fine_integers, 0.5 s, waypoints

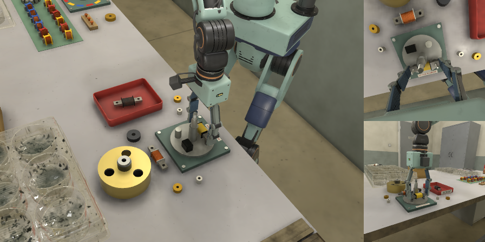R 486 122 53, 0 -1 -100, -40 -92 1, 83. Base. Camera 1084 451 755, -59 -39 -71, -59 80 5
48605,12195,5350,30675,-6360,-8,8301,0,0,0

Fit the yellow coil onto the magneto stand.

48595,12220,4276,30695,-6272,12,9820,2,-12,0
